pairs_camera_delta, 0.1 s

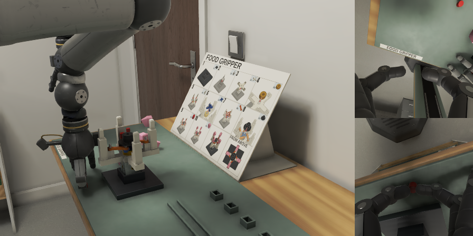R -236 166 973, 4 95 32, -20 -31 93, 7, tips 0 -15 129, 23 93 137, 0 10 131, -23 94 136. L -312 -63 1160, 3 95 32, 65 22 -72, 23, tips 0 21 129, 23 -102 130, 0 -20 130, -23 -102 129. Base. Camera 479, -4 -95 -32

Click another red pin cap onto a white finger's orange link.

R: position x=+0 y=+0 z=+1 grip=-7 thumb thumb_x=+0 thumb_y=+4 thumb_z=-2 index index_x=+0 index_y=+5 index_z=-4 middle middle_x=+0 middle_y=-6 middle_z=-3 ring ring_x=+0 ring_y=+0 ring_z=+0 | L: grip=-1 thumb thumb_x=+0 thumb_y=+0 thumb_z=+0 index index_x=+0 index_y=-1 index_z=-1 middle middle_x=+0 middle_y=+0 middle_z=+0 ring ring_x=+0 ring_y=+0 ring_z=+0 | base forward=+0 left=+0 turn_left=+0.0
